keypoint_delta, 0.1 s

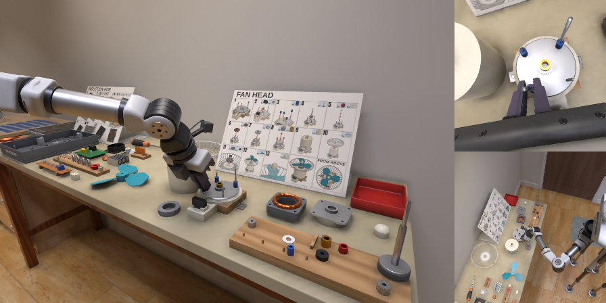R -70 284 583, 27 86 43, 84 0 -54, 12. Base. Camera 1140, -1 32 95, 100 3 0

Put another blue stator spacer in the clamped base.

R500501500488499507511499492 B500500500
